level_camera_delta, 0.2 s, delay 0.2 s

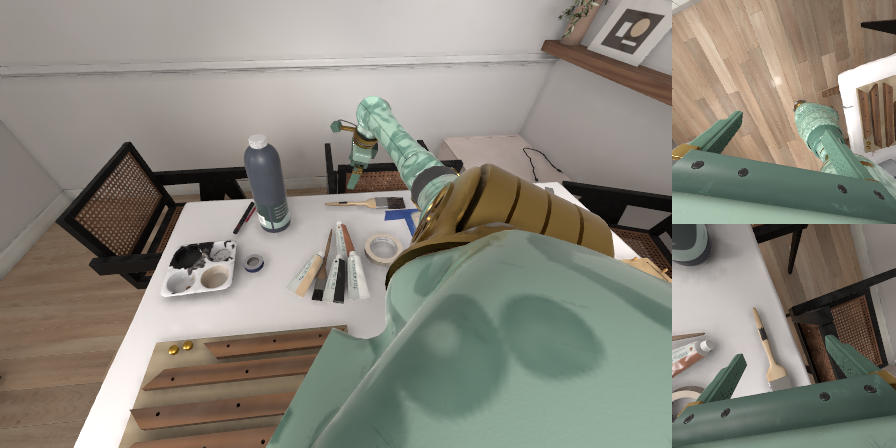R 50 487 716, -22 95 23, 7 -22 97, 110. L -482 181 -313, 0 100 0, 47 0 88, 110. Base. Head -62 45. Camera 1363, 0 71 70, 100 0 0

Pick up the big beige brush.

R551519490493493480500 L500500500 B500500500 E500500
